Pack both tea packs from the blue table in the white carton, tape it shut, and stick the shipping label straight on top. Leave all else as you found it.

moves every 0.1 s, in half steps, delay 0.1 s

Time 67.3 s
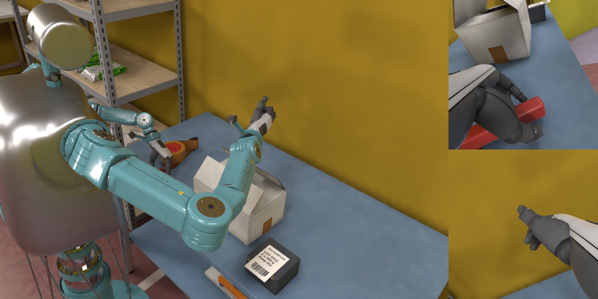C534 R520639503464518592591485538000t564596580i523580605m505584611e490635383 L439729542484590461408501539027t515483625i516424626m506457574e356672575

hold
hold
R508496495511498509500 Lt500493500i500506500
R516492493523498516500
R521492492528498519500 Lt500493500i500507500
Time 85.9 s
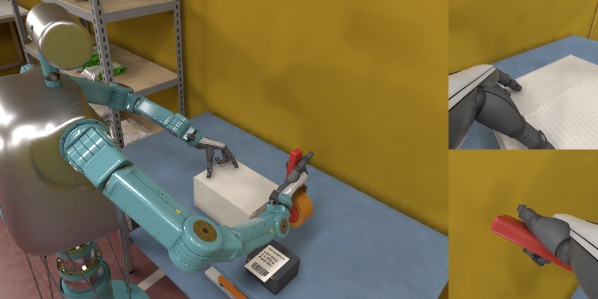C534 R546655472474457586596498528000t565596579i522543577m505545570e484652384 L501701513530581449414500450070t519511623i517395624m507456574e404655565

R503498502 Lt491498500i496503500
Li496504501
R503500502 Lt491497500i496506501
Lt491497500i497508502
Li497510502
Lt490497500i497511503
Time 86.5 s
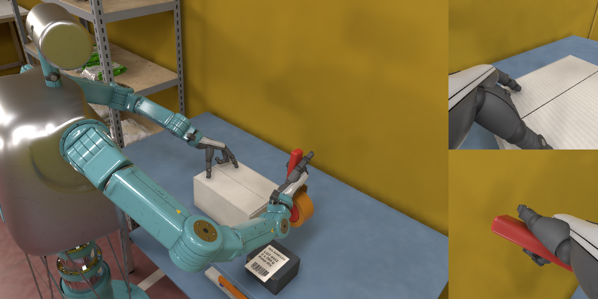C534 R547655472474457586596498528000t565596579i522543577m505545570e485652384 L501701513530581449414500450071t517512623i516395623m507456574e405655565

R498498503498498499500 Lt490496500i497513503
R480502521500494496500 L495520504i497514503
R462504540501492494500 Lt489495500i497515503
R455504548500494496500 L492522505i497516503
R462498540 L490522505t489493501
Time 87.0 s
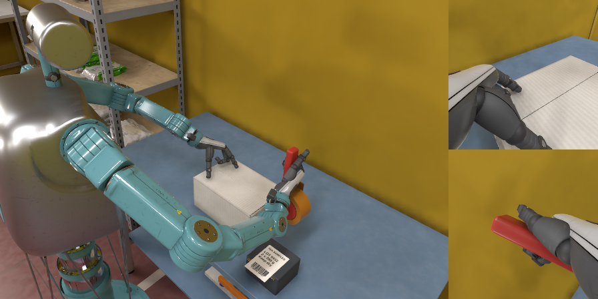C534 R543655476471456585595496531000t565596579i522543577m505545570e485654385 L502701513530581449414500449072t517513623i515397624m507456574e405655565

R477482526500498500500i500499493m500501493
R489466514i500499492
R496454507 Lt489493500
R497454505m500501493 Lt489493501
R499454506 Lt489492501
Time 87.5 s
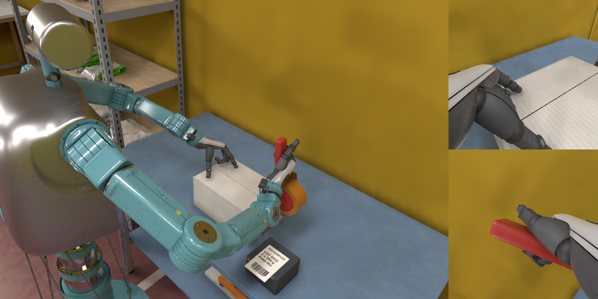C534 R538651481468459586595493532000t565595579i521541577m505544570e484652384 L501701513530581449414501449070t516512623i515398625m507456574e404655565

R498454508504500505500i501499492
R492458514500500500500m501501493
R485466517495500497500
R479480523493500496500
R477494526493500496500m500501492 Lt489492500
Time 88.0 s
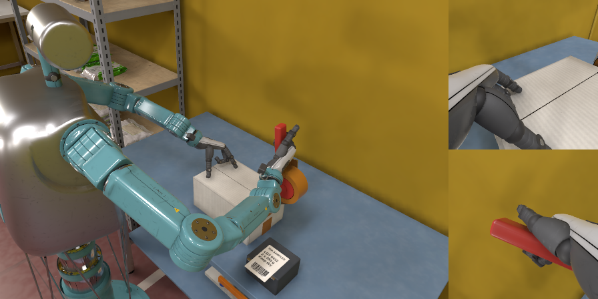C534 R536641483467463587594491532000t565595579i522540577m505543570e485647381 L501701513530581449414500450069t515511623i515398625m507456574e404655565

R478502529494500494500
R477506530494500494500 Li498514502
R474508531495500497500 Lt489492501
R470508534497498498500
R469506535497498501500 Lt489491501
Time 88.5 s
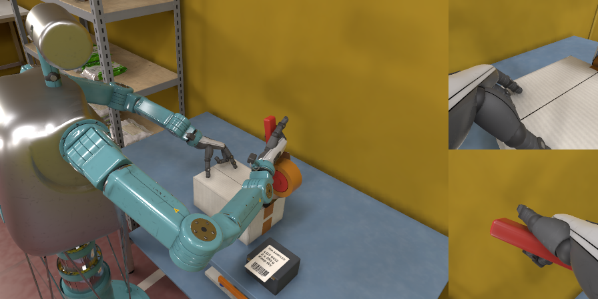C534 R530641489465471589594487533000t565595579i522540577m504543569e485648381 L501701513530581449414500450068t515511623i515400625m507456574e404655565

R471508536499500502500i500499492 L490520501502500504500
R478508529500500500500 L473494483507500500500t489492500
R484510523500500500500 L453472462513500494500
R484510518498500499500 L447472452521502485500t491499498i500499500e486514503
R485510517 L451482454525504478500t500504499i501488498e489520496
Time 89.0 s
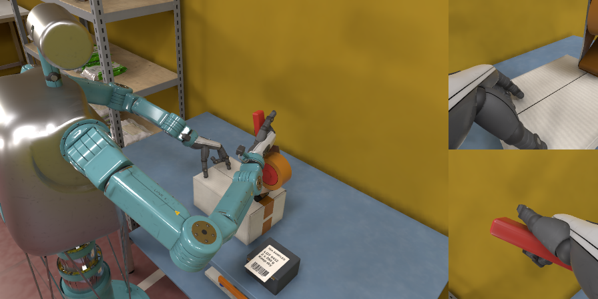C534 R523641497464475590593486534000t566595579i521540577m504543569e485652384 L496698509531583453414503450054t508502624i513411627m507456574e403656566

R485508517500500500500 L455496459526504476500t508507500i502486498e488526488
R487510518498500499500 L460502462526504476500t509507500i501490498e489530484
R485510517 L468508471526504476500i501495499e491528483
R485510517500500500500 L478514482526502476500e490528485
R485510517498502499500 L483520490526502476500e489526487
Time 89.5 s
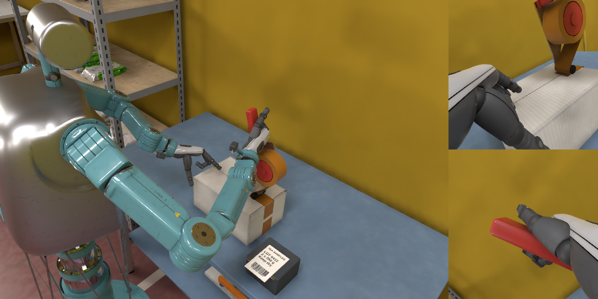C534 R519642501463479590593484534000t566595579i521540577m504543569e484656386 L485697500547583471416533457068t514510624i515398625m507456574e400663563

R487508518 L485520493529504475500t501501500e489524487
R485508517499500502500 L484522495528504477500e489522487
R484508518497500501500 L485520493526502476500e489520487
R485508517498500499500 L487522494526502476500e490520485
R487508518498500499500 L487522494526504476500e493520484
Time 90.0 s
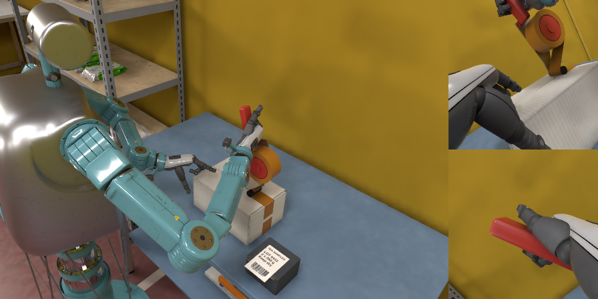C534 R514643506463482591592483535000t566595579i521540577m504543569e483660389 L482702498564576489425559470070t515511623i515396624m507456574e397669560

R485508517498500499500 L484524495528504477500e493520484
R485508517 L485524493526502476500e494518482
R485506517500500500500 L489532496524502479500
R485508517498500499500 L494540499520502482500
R484508518498500499500 L499548502514502488500
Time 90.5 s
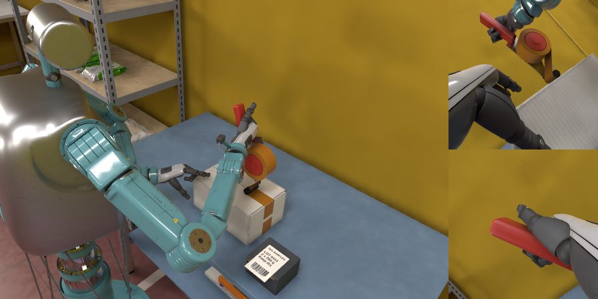C534 R510644510462485591592481535000t566595579i521540577m504543569e481665392 L479707498579562504439578488070t515511623i515396624m507456574e395674555

R487506518498500499500 L501546503509502494500
R491504511 L502530501504502498500
hold
Li500506502
Li501507503
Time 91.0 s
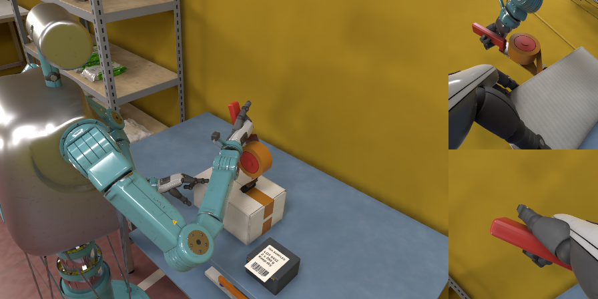C534 R507644513462488592591480536000t566595579i521540577m504543569e480668395 L479715498583555507445584495073t515511623i515391622m506456574e394677551

Li501509503m499501501
R491508511498500499500 Li501510504
R471518532494500494500 Li501511504
R455524548490500489500 Li501512504
R450526552490500489500 Li501513504m501500500
R450528552492500490500 Li501513504
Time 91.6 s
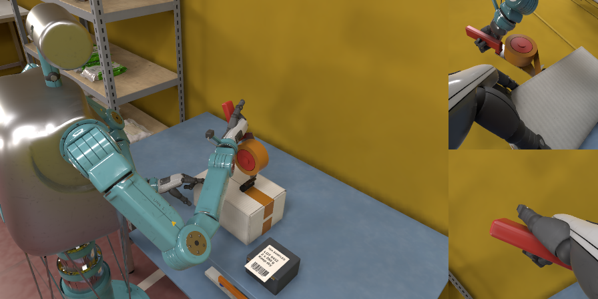C534 R502647519461495592590477537000t566595579i521540577m504543569e477673399 L479715498583555507446584495072t515511623i515392623m505457575e394677551

R449528553492498490500 Li501514504
R447528552492498490500 L501508503m500499499
R447528552492500490500 Li502515505
R447528552494500491500 Li502515505
R448526555494498491500 Li502516505
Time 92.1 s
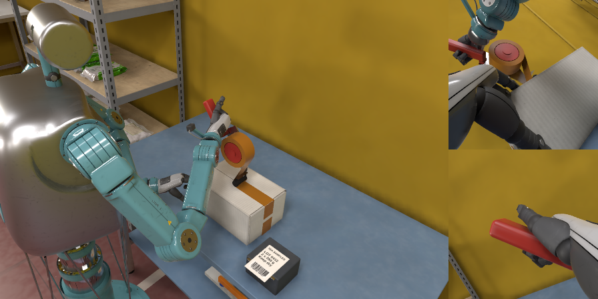C534 R489654532461511591586470540000t566595579i521540577m504543569e470682412 L479714498584554507446584495071t515511623i515393623m506457574e394677551

R448526555494498491500 L501510503500500504500i502517505
R449526553494500491500 Lm500499501
R447528552492500490500i501500492
R447526552493500489500 Li501517504
R449524553493498489500 Lm500500501
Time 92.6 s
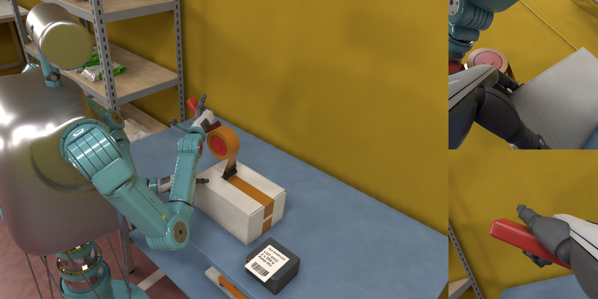C534 R475661545462525589582464545000t566595579i521540577m504543569e462688426 L479714498584554507446584495071t515511623i516394624m506456574e394677551

R450524552492498490500
R452522548493500489500 Li501518505
R454526545493500489500
R459528541491500488500 Li501519505
R463528534491498488500
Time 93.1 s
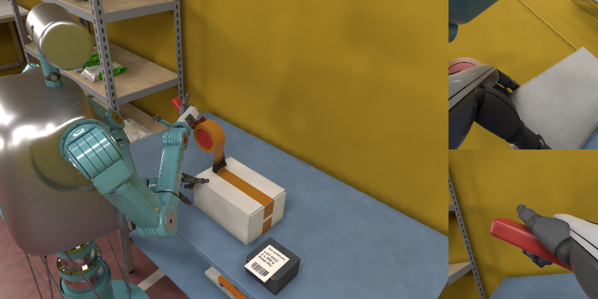C534 R462668558465537586577459549000t566595579i522540577m504543569e453690439 L479714498584554507446584495071t515511623i516394624m506456575e394677551

R465528530492498486500 Li501519505
R468528530492500486500
R469530528491500488500 Li500519504
R473534526490498485500e494496517
R477540523489498484500e508494514
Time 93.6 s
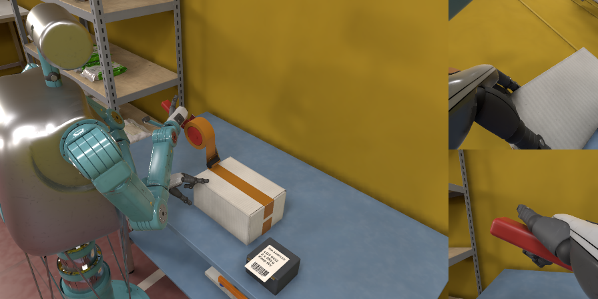C534 R453676566470549582571454553000t566595579i522540576m504543569e446690446 L479714498584554507447584495070t515511623i516395624m506456575e394677551

R481542519488500481500e513492513 Li501520505
R480540518486500480500i500499493e511492513
R480542518485500479500e512490514
R486532512489500484500e511490513
R494516506493500489500e510494506
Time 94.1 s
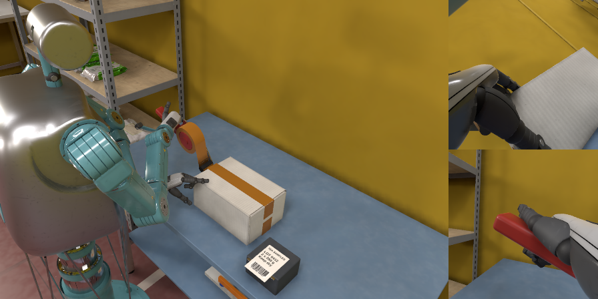C534 R447687571478560577563449558000t565596578i522540575m505543569e448689449 L479714498584554507447584495070t515511623i515395624m506456575e394677551

Re508496502
Li501520504m500501499
hold
R503500499495500497500
hold
R508498498 Li500521505
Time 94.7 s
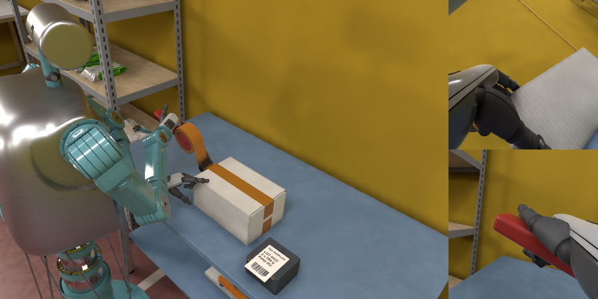C534 R447690572480563575561448559000t565596578i521540575m504542569e448688450 L479714498584554507447584495070t515511623i515396624m506457574e394677551

R519498493
R526492488 Lm500499501
R522482487
R517472487 L499514502
R517472487
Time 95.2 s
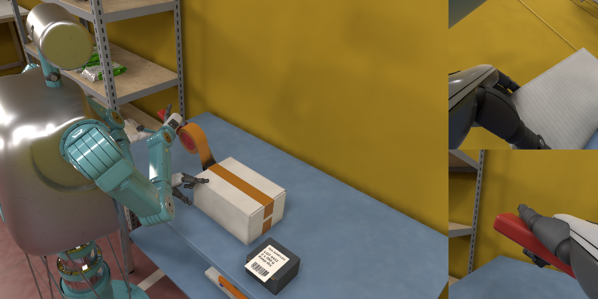C534 R450688570480563575561448559000t565596578i521540575m504542569e452688448 L479714498584554507447584495070t515511623i515396624m506456574e394677551

R517478487 Li501521505
hold
R510506495
R509522496
R509532496
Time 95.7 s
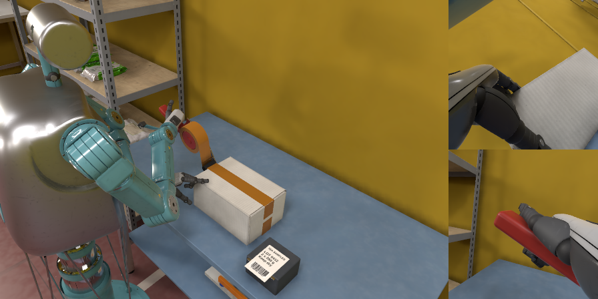C534 R452684568479562576561448559000t565597577i522540575m505542571e455687447 L479713498584553507447585495069t515511623i515397625m506456575e394677551

R509534496
R508532498e500502496
R508532498e500502496 Li501519504
R507534497e499502495
R508534495e497502493
